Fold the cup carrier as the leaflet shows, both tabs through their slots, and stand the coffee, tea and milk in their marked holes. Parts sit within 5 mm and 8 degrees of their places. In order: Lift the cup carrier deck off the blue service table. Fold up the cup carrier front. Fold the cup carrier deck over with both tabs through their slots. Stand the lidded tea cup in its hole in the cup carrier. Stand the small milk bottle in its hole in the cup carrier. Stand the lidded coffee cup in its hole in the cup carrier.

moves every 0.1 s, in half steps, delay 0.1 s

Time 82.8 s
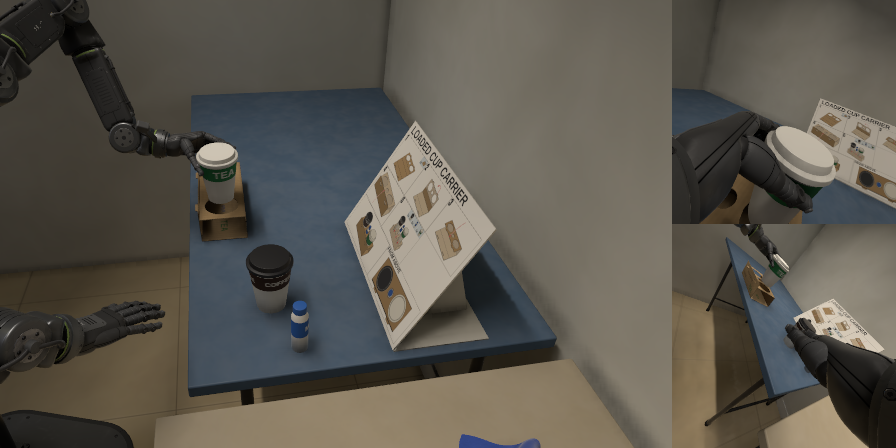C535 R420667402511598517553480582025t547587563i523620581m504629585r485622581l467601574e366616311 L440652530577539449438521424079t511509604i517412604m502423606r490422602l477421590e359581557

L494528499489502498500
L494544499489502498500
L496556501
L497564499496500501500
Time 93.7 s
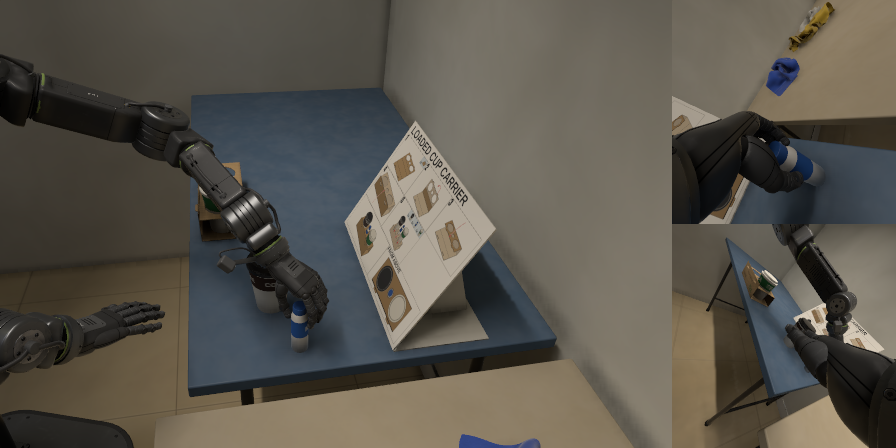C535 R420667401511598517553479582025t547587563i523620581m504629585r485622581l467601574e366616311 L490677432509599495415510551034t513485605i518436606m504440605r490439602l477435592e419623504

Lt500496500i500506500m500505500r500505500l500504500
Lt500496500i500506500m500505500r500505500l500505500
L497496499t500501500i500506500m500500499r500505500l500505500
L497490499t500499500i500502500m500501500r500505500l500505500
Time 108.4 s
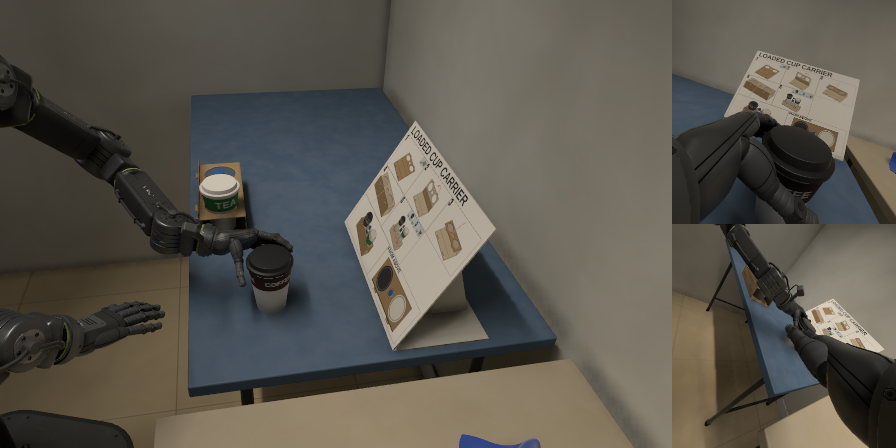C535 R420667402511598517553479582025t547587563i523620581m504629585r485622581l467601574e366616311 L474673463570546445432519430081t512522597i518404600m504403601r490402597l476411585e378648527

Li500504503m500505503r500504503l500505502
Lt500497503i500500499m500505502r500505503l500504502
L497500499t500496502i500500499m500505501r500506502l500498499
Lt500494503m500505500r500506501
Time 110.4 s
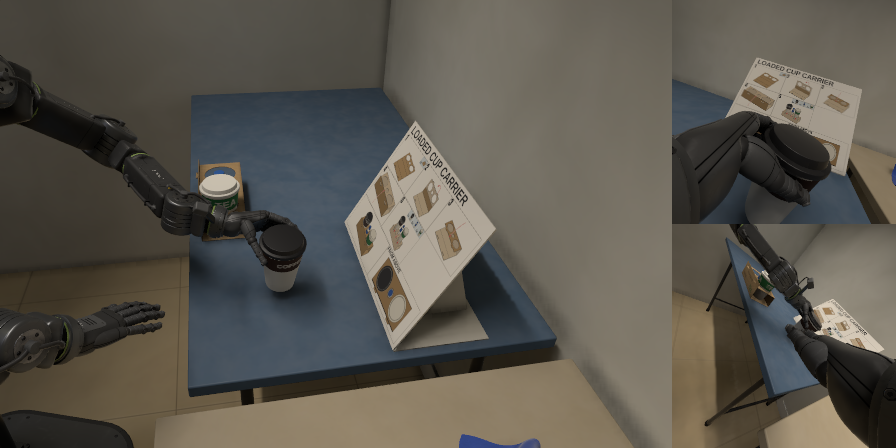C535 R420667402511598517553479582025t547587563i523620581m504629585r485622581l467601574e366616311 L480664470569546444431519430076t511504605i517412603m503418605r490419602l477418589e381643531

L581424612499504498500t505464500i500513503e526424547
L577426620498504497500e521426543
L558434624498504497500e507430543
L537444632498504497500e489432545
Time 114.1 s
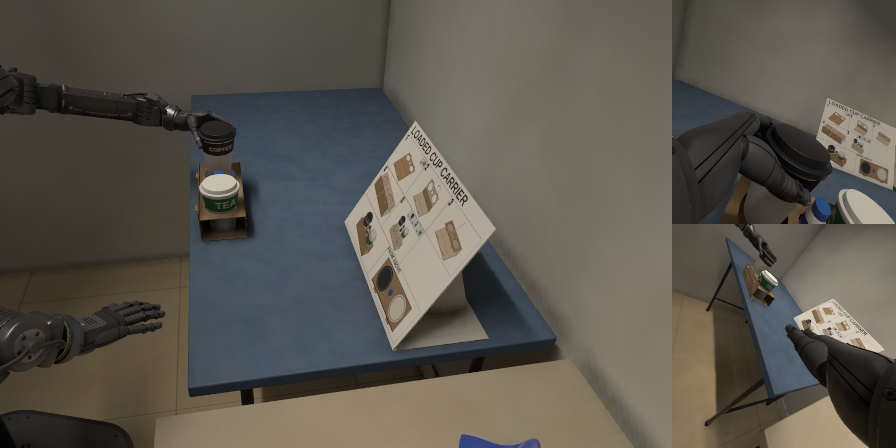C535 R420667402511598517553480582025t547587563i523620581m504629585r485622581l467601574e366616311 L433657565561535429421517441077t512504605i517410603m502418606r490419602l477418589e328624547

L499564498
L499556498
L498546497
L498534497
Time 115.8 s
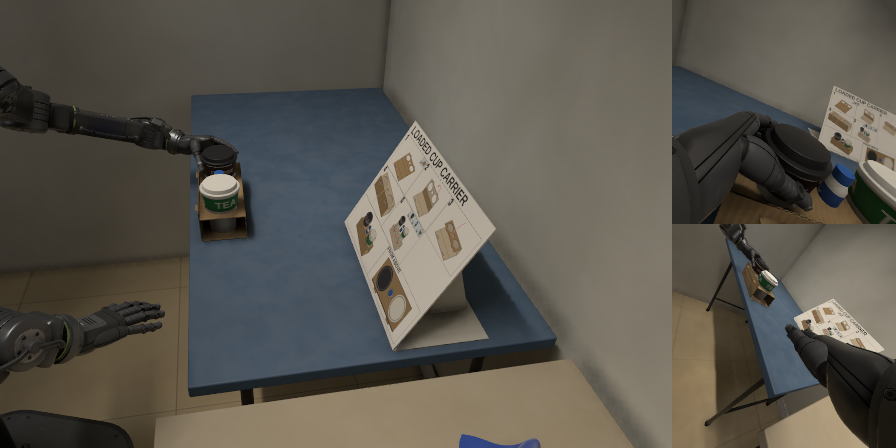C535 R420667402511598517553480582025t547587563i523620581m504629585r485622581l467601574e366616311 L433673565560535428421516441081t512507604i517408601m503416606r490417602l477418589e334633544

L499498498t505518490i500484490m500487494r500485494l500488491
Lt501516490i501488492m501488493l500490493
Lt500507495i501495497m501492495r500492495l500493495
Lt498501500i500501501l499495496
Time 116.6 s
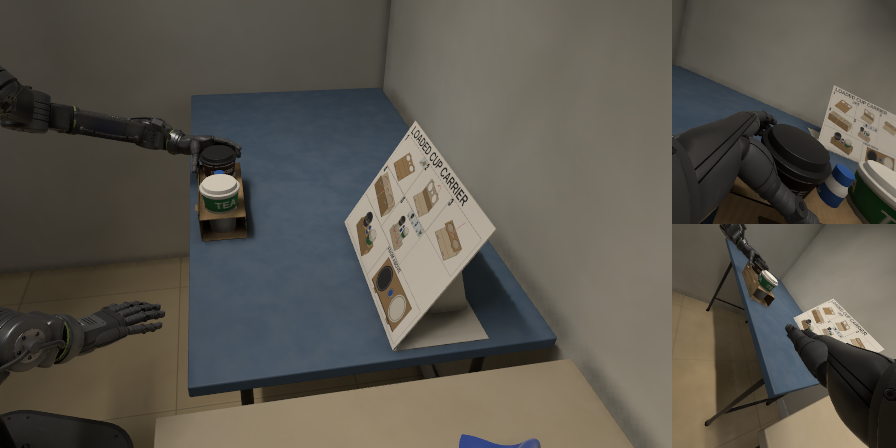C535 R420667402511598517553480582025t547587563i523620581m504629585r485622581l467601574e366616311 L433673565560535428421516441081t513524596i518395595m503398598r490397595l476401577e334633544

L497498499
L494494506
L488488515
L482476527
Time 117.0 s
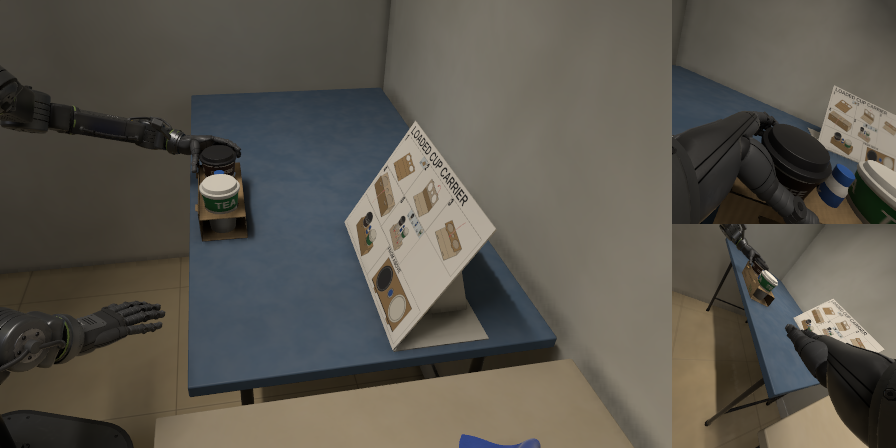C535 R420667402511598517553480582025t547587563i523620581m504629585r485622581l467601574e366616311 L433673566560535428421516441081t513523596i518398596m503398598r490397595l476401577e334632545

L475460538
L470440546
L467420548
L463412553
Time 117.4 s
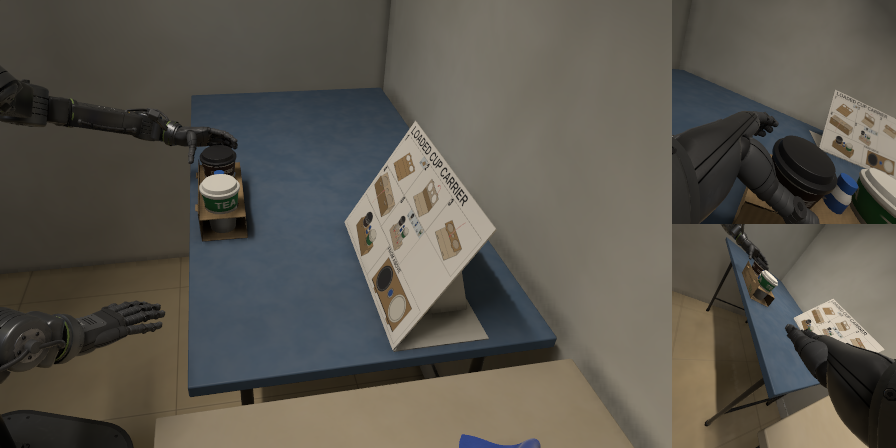C535 R420667402511598517553480582025t547587563i523620581m504629585r485622581l467601574e366616311 L430668571560535428421516441081t513523596i518398596m503398598r490397595l476401577e333629546

L457412562e484454515
L449426572
L444442582
L445458577
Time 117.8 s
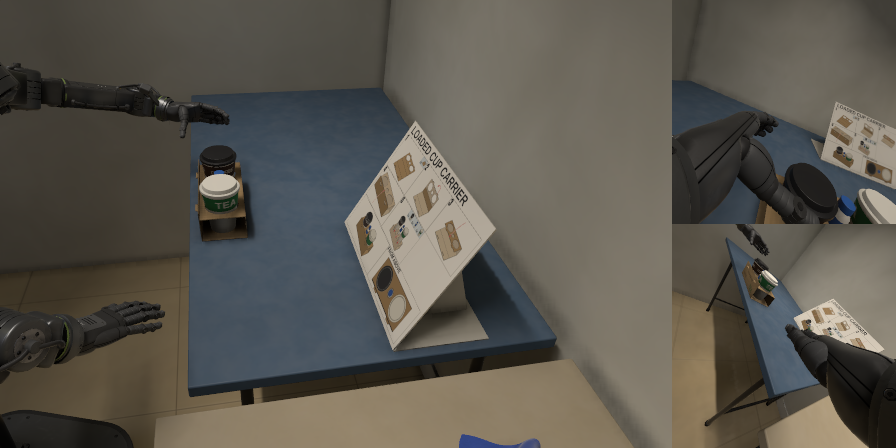C535 R420667402511598517553479582025t547587563i523620581m504629585r485622581l467601574e366616311 L424655580560535428421515441081t513523596i518398596m503398598r490397595l476401577e330621549

L454472564
L467480544
hold
hold
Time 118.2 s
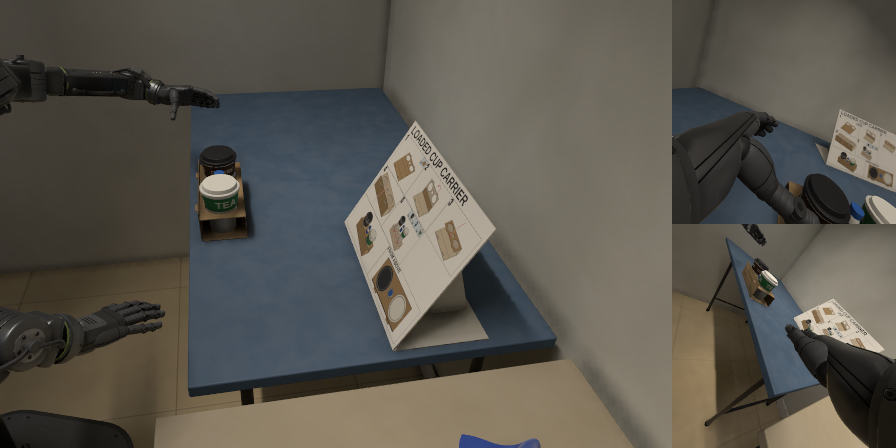C535 R420667402511598517553480582025t547587563i523620581m504629585r485622581l467601574e366616311 L417650592560535428421515441081t513523596i518398596m503398598r490397595l476401577e333618551

hold
hold
hold
hold
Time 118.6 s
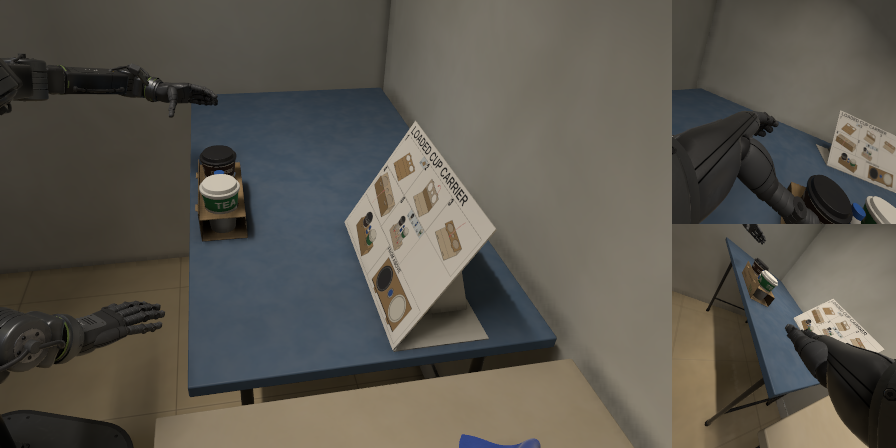C535 R420667402511598517553480582025t547587563i523620581m504629585r485622581l467601574e366616311 L416649593560535428421516441081t513523596i518398596m503398598r490397595l476401577e334617552

hold
hold
hold
hold
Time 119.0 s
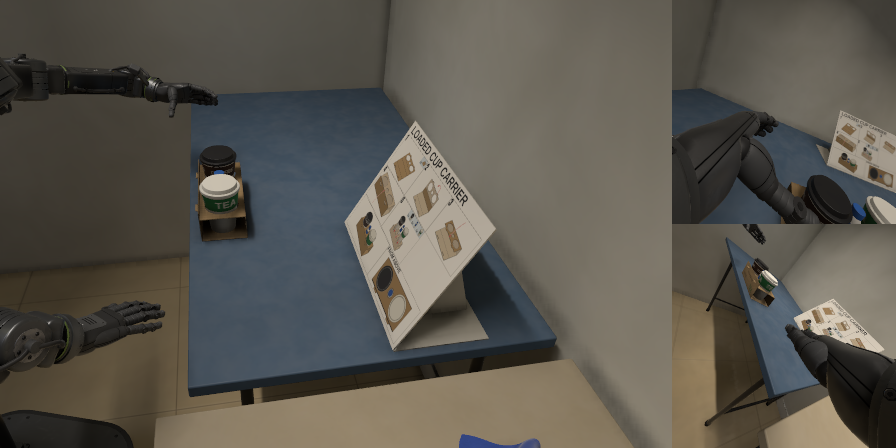C535 R420667402511598517553480582025t547587563i523620581m504629585r485622581l467601574e366616311 L416649593560535428421516441081t513523596i518398596m503398598r490397595l476401577e334617552

hold
hold
hold
hold
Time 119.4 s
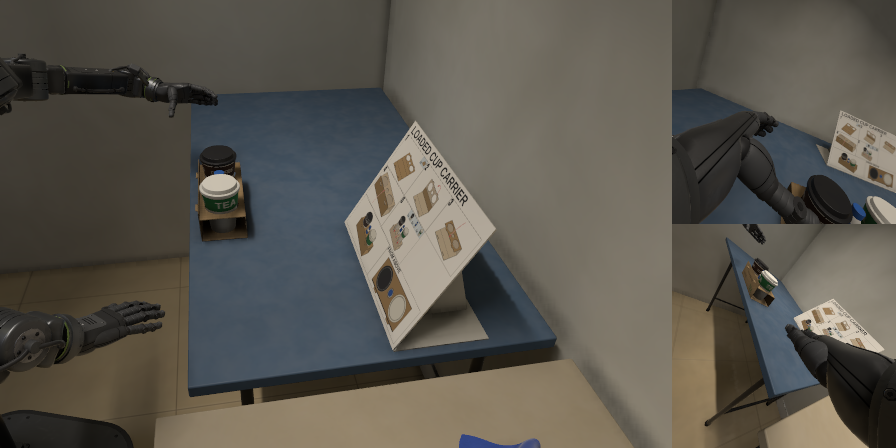C535 R420667402511598517553480582025t547587563i523620581m504629585r485622581l467601574e366616311 L416649593560535428421516441081t513523596i518398596m503398598r490397595l476401577e334617552

done
